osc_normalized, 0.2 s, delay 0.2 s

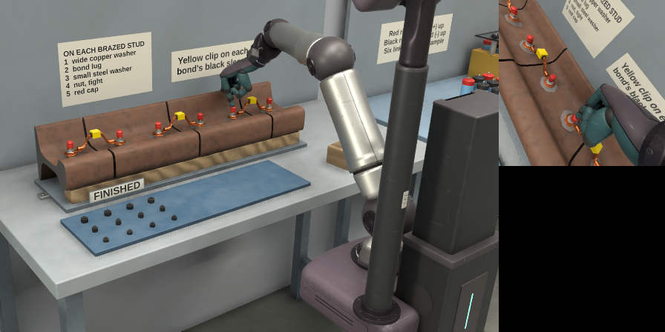R 686 -51 938, 2 0 -100, 86 50 2, 0, tips 21 44 81, 17 48 125, 6 44 74, -10 40 66, -22 39 60. Base. Camera -712 1003 1539, 71 -57 -41, -61 -79 4

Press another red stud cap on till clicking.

[-0.001, 0.000, 0.021, 0.000, 0.000, 0.000, 1.00, 0.000, 0.000, 0.000, 0.000, 0.000, 0.000, 0.000, 0.000, 0.000, 0.000, 0.000, 0.000, 0.000, 0.000, 0.000, 0.000, 0.000, 0.000]
